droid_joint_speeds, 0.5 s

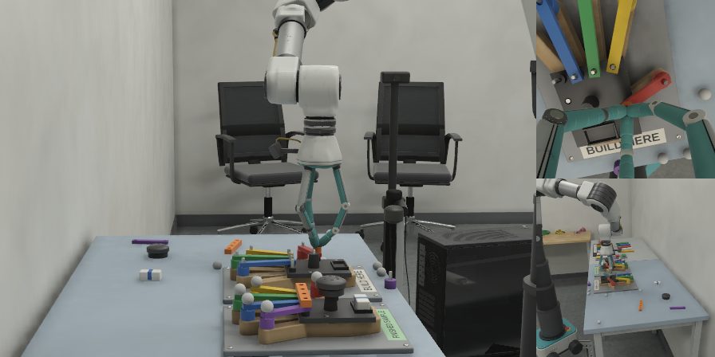R joints 59 75 -99 113 -116 59 34, 308 -329 80, 1 0 -100, -98 -21 -1, 0, tips 0 -5 199, 6 4 198, -4 4 198. Torso joints 532. Base. Camera 1352 867 458, -60 -78 -16, -79 61 0

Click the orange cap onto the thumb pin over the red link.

[0.05, 0.07, 0.04, 0.11, 0.04, 0.09, -0.01, 1.00, 0.000, -0.011, 0.001, 0.014, 0.008, 0.001, -0.012, 0.007, 0.002, 0.000, -0.001, 0.000, 0.000]
